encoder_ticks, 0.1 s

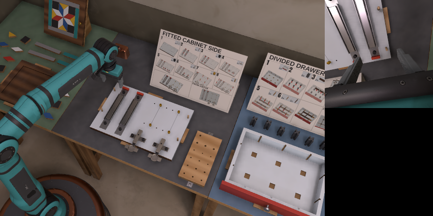R joints 25 0 98 0 82 -13, 601 -250 144, 0 0 -100, 20 98 0, 79. Camera -249 -678 1425, 51 11 -85, 21 -98 -1
2331,2045,3159,2049,2985,1897,79

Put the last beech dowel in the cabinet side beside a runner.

2332,2044,3157,2048,2988,1897,79
